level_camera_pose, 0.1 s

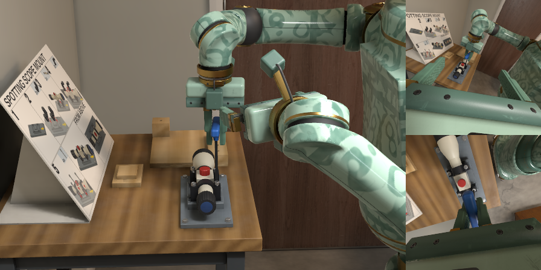R 19 506 1248, 1 100 3, 100 0 -8, 15. L 86 339 958, -22 18 96, 96 -10 24, 110. Base. Camera 666, -1 37 93, 100 1 0
R505626562501600503600500492015 L522585490478518596596490524110 B500500500

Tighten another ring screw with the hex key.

R505626562499600503591500542000
